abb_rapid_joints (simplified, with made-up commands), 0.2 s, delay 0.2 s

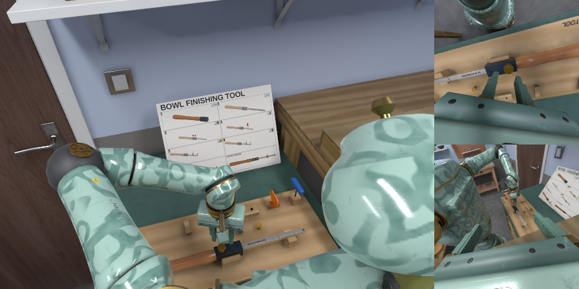R joints 19 68 22 121 -72 105 -76, 309 -269 1269, 1 91 -40, 100 1 4, 110. L joints 109 39 -124 123 -115 74 -133, 374 167 966, 0 -1 -100, 24 97 -1, 34. Torso joints 378. Base. Camera -77 180 1664, 77 -2 -64, -5 -100 -3
T_ROB_R: MoveAbsJ [19.5,68.0,21.9,120.5,-71.8,105.1,-76.3], v10, fine, tool0;
T_ROB_R: g_MoveTo 110.0;
T_ROB_L: MoveAbsJ [109.4,38.8,-123.9,122.7,-114.6,73.8,-132.9], v10, fine, tool0;
T_ROB_L: g_MoveTo 34.3;
Set_torso [377.8];
Set_base [0.0,0.0,0.0];

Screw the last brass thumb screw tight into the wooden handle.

T_ROB_R: MoveAbsJ [19.4,67.9,22.0,120.5,-71.8,105.2,-76.3], v10, fine, tool0;
T_ROB_L: MoveAbsJ [104.6,32.5,-117.2,107.0,-110.6,78.4,-98.6], v400, fine, tool0;
T_ROB_L: g_MoveTo 42.9;
Set_base [-0.1,0.0,0.0];
